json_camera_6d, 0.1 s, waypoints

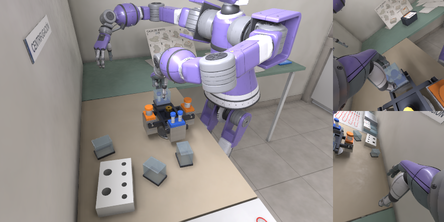R -314 -256 1090, 0 83 56, -27 54 -79, 81, tips 15 -1 125, 24 95 126, 6 95 125, -10 40 66. L -24 -90 995, 2 83 56, 32 53 -79, 43, tips 16 -14 124, 23 -72 125, 7 -71 124, -10 -43 56. Base. Camera 657, 0 -83 -56
{"right": {"position": [-0.314, -0.256, 1.090], "rotation": [0.962, 0.153, -0.224, -0.271, 0.544, -0.794], "gripper": 0.081, "thumb": [0.015, -0.001, 0.125], "index": [0.024, 0.095, 0.126], "middle": [0.006, 0.095, 0.125], "ring": [-0.010, 0.040, 0.066]}, "left": {"position": [-0.024, -0.090, 0.995], "rotation": [0.949, -0.189, 0.254, 0.316, 0.526, -0.790], "gripper": 0.043, "thumb": [0.016, -0.014, 0.124], "index": [0.023, -0.072, 0.125], "middle": [0.007, -0.071, 0.124], "ring": [-0.010, -0.043, 0.056]}, "base": [0.000, 0.000, 0.000]}

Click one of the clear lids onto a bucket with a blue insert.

{"right": {"position": [-0.316, -0.255, 1.091], "rotation": [0.962, 0.152, -0.225, -0.271, 0.544, -0.794], "gripper": 0.081, "thumb": [0.015, -0.001, 0.124], "index": [0.024, 0.095, 0.126], "middle": [0.006, 0.095, 0.125], "ring": [-0.010, 0.040, 0.065]}, "left": {"position": [-0.022, -0.092, 0.990], "rotation": [0.948, -0.194, 0.251, 0.316, 0.521, -0.793], "gripper": 0.028, "thumb": [0.019, -0.055, 0.112], "index": [0.021, -0.053, 0.120], "middle": [0.006, -0.053, 0.117], "ring": [-0.010, -0.043, 0.056]}, "base": [-0.001, 0.000, 0.000]}
